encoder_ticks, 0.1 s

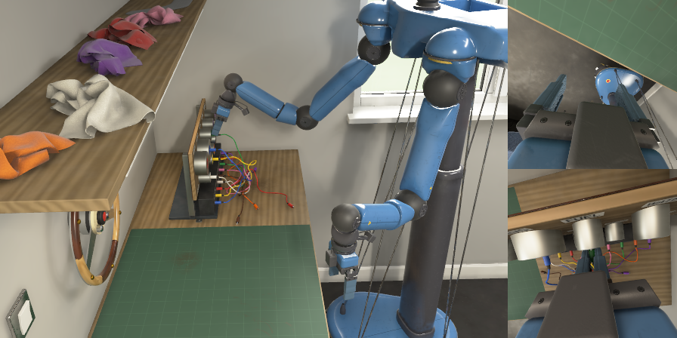R joints 28 34 86 5 -99 -12, 621 -484 1108, 37 -10 -93, -26 -97 0, 11. L joints 25 9 105 0 -114 -25, 436 387 983, 0 0 -100, 0 -100 0, 94. Torso joints 801. Base. Camera 926 1393 1958, -21 -85 -48, -97 26 -3
2369,2434,3029,2106,925,1917,11,2337,2148,3241,2048,755,1758,94,801,0,0,2048

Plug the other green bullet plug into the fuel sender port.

2368,2434,3021,2108,953,1918,0,2333,2152,3232,2046,757,1762,94,801,0,0,2048
